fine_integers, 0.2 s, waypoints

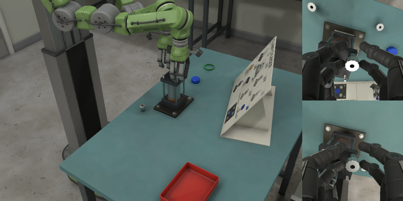R 618 -33 190, 0 0 -100, 24 -97 0, 19, tips 18 -18 147, 18 17 147, -18 20 147, -18 -20 147. L 519 24 190, 0 1 -100, -24 97 1, 20, tips 19 18 147, 18 -17 147, -18 -21 147, -18 20 147. Base. Camera 1218 -994 935, -49 62 -61, 81 59 -5
61784,-3312,19010,31178,3843,-43,1928,1842,-1787,14679,1842,1741,14687,-1842,1981,14717,-1842,-2039,14702,51938,2350,19044,-3813,31140,99,1951,1866,1836,14659,1842,-1715,14661,-1842,-2055,14733,-1842,2016,14712,0,0,0

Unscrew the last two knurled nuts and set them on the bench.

61733,-3188,18981,31192,3764,-37,2067,1842,-1836,14694,1842,1847,14714,-1842,1874,14710,-1842,-1873,14669,51891,2298,18954,-3670,31188,115,2073,1864,1886,14674,1842,-1801,14701,-1842,-1806,14690,-1842,1715,14613,1,-13,-3
